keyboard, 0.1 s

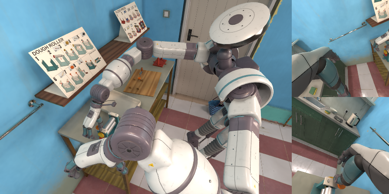R -299 809 581, 0 100 0, -54 0 -84, 41, tips 25 24 154, 34 86 155, 9 86 155. L -137 501 222, 0 100 0, 100 0 -1, 119, tips 21 14 152, 30 -130 154, 6 -130 154. Base. Camera 1796, 0 67 75, 100 0 0

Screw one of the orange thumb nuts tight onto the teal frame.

R> a8 s3 q4 x7 thumb -1 1 0
